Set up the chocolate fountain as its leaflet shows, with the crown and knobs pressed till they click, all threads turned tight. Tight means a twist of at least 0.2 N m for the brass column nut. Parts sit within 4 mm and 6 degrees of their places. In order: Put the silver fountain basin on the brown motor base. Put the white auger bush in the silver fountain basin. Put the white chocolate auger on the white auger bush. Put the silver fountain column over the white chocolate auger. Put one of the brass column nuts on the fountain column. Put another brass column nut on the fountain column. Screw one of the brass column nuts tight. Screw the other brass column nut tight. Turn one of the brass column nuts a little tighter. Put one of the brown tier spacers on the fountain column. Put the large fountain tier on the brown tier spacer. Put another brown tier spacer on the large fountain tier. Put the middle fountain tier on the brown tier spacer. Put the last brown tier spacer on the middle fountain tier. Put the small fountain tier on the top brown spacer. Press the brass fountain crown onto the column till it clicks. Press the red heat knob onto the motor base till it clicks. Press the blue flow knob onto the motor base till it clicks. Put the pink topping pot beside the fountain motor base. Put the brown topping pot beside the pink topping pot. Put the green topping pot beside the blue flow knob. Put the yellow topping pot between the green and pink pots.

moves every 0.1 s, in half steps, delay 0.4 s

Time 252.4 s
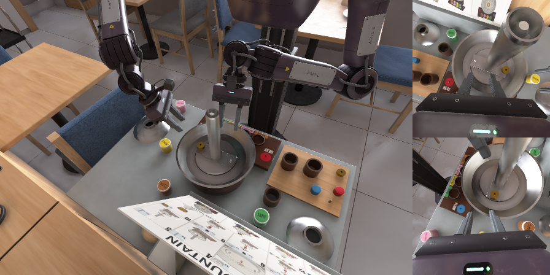C551 R471634368550587495491500400038e428542442 L510629358485587452404500529038e601605379

R504508500 L614534469500482500500
L617534476500482500500
R499498503 L618534480499482498500
L620534484499482498500
L620534490500484500500e573412512
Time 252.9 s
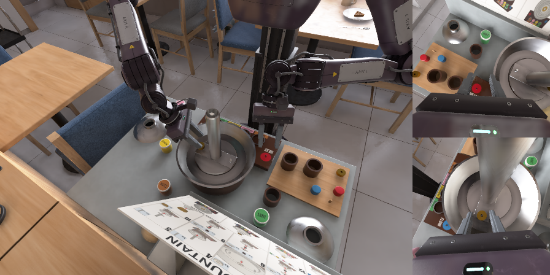C551 R484641357550587495491500400038e435548428 L541639345493586450401500514038e631596380

Re502494495 L620532496500486500500e565400502
L620532501499486498500e548390480
L614530503499490498500e526382456
L605530502e502380429
L579528501e483410425
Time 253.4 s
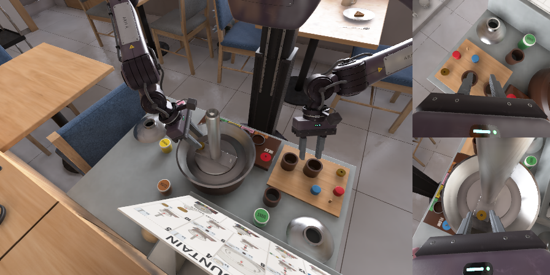C551 R484641357550587495491500400038e435548428 L573648339501587450400500498038e655574383

L551524500
L529514502
hold
L504498505
hold
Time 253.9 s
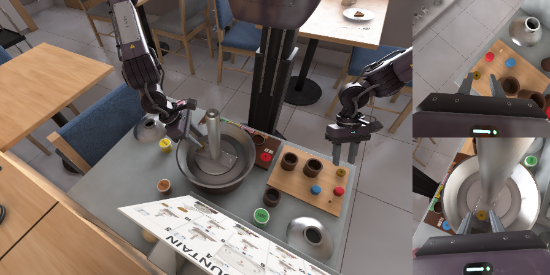C551 R484641357550587495491500400038e435547428 L600657338504587450400500493038e658541366

hold
hold
hold
R498500505 L500498504
hold
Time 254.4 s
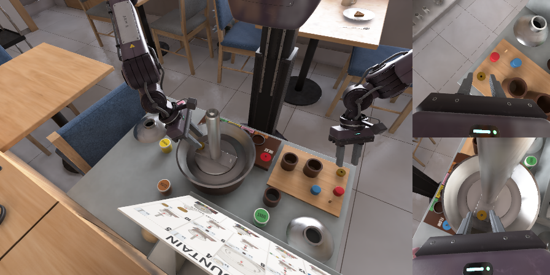C551 R484641357550587495491500400038e435547428 L602658338504587450400500493038e657541366

hold
hold
L500512500500498500500e514528531
L499526498e521554552
L496534495e516566556
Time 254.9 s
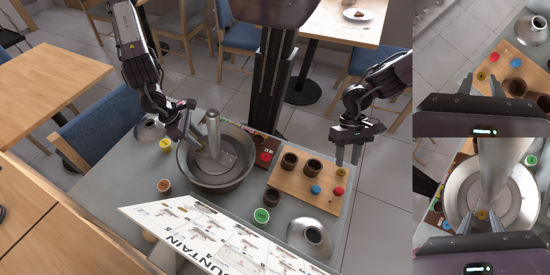C551 R483641358550587495491500400038e435547428 L602658338504587450400500492038e658541366

L500538496e509560548
L500534496e502548533
L499524496501500502475e500532523
L499512498
L501506502
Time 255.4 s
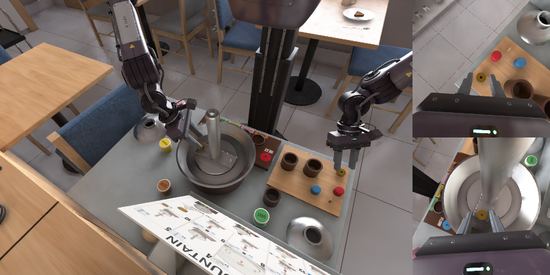C551 R484641358550587495491500400038e435547428 L602665336505587450400500491038e661553377

hold
hold
hold
hold
hold
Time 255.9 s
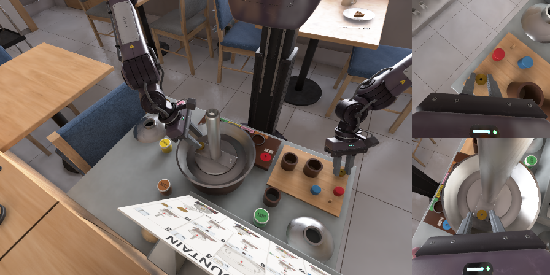C551 R483641358550587495491500400038e435547428 L602669335504587451400500491025e661558380

L496470501497506499500
L485442499497514499500
L456428495500524500500
L426424489502534499500
L403430485500544500500
L389440481500552500500
L380452482500556500500
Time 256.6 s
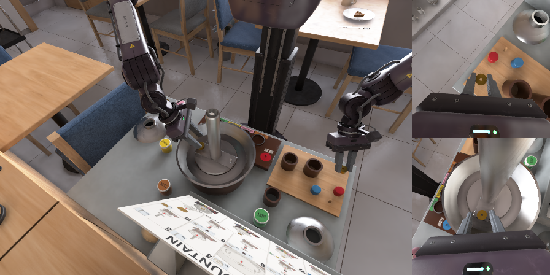C551 R484641358549587495491500400038e435547428 L599661335500586450400500499025e661551375

L379458483501558502500
L376464486501558502500
L372468489500556500500
L371472498500550500500
L371476507500542500500
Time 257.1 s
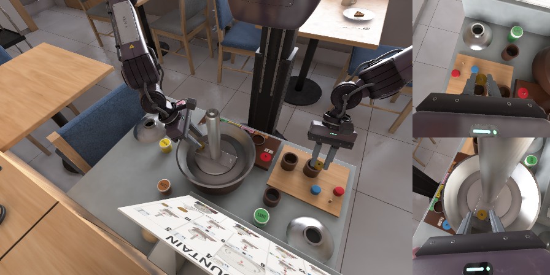C551 R484641358550587495491500400038e435547428 L570645331478587455410500544025e659552372

L375484520500530500500
L382492533500516500500
L388500543498506501500e395560492
L400506546498502501500e407550502
L423512539
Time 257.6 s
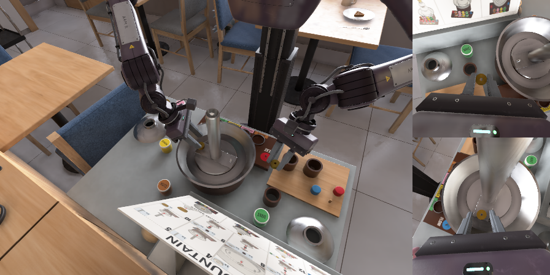C551 R483641357550587495491500400038e435547428 L535638330461587470439500579025e641582369

L452516526
L479510512
L497502503
hold
hold
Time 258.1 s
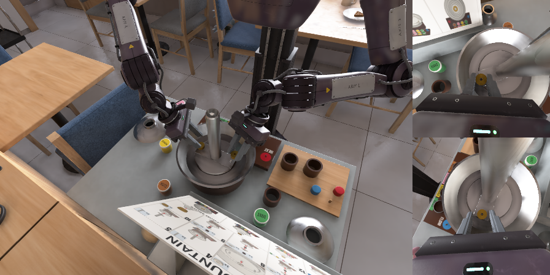C551 R483641358550587495491500400038e435547428 L508641341459587471443501582025e614597367

hold
hold
L500498500
hold
L502498499
hold
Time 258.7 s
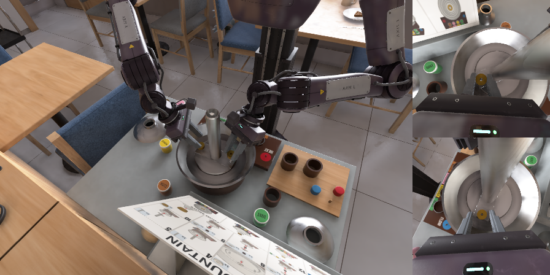C551 R483641358550587495491500400038e435547428 L507641342459587471443500582025e613597367

hold
hold
R504510500 L500510504
R508524499 L500522506
R509528501 L500524504
R507524502500500500475 L501520502
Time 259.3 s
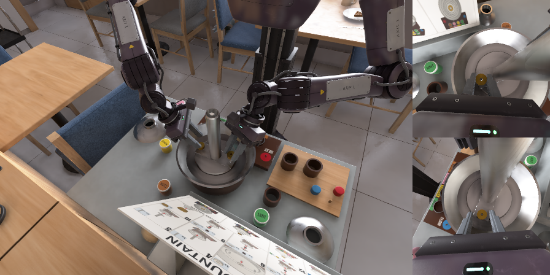C551 R483641358550587495491500400038e435547428 L507641341459587471443500582025e613597367

R504514500 L503512501
R503506503 L501506504
hold
hold
hold
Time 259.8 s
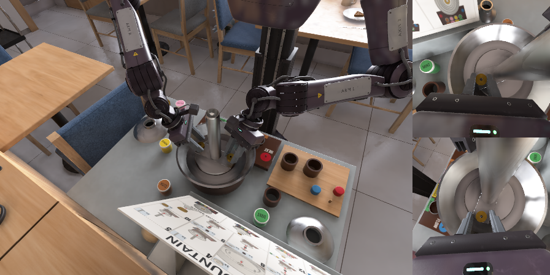C551 R485647357550587495491500400038e436550426 L507646342459587471443500582024e615596366

R501500502
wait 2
R500500500500524500500 L501502502500522500500
R500500500500554500500 L499504503500548500500e506484483
R499500498500584500500 L498504505501574502500
R499500498500604500500 L498500507500594500500
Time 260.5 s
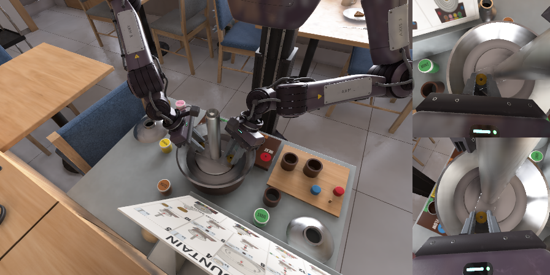C551 R485648357550587495491500400026e437550426 L507647342459587471443500582024e615596366

R497500499500614500500 L500500506500604500500
R497500499499618498500 L501500508500606500500
R496500501499618498500 L501500508500606500500e425454434
R497500503500614500510 L501500508500602500510e413432426
R497500503500592500507 L502500506500582500509e417428437
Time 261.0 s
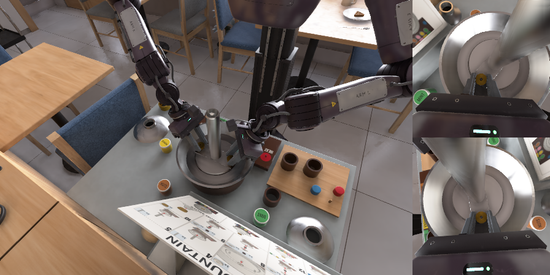C551 R485648356535587465429500429026e431557441 L507648342450587501503500600024e616590359

R500500504497564499500 L501500504500556500500e436440460
R503498503497512499500 L501500502497506499500e488462479
R505498502500462500500 L498500501497460499500e542488497
R503498501500420500500 L498500501500420500500
R505498502500394500500 L498500501500394500500
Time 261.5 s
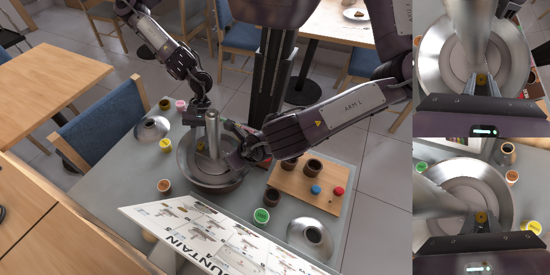C551 R483648356490587451402499520035e435568444 L508648343469586540579500561024e598575342

R505496502500384500500 L499498496498382501500
R506498504500382500500 L498496494499382503500
R504500505499382498500 L500498494501382502500e522544541
R504498505499386498481 L502500495500386500481
R504496505499406498500 L503498497500406500500
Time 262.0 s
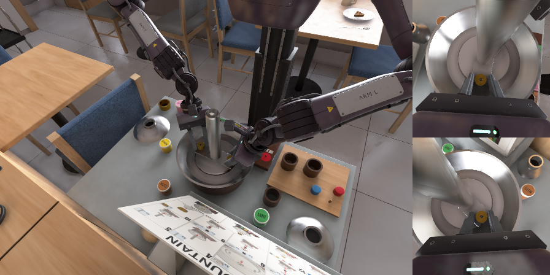C551 R484648356523587456412499453033e430560446 L507648343452587510520500598033e614575346

R502496506500436500500 L502498499498436501500
R501498504500488500500 L501498504498488501500
R503498501500538500500 L500498504498538501500
R502498499500580500500 L498498505500580500500
R501498497500606500500 L498498507500606500500e512458470
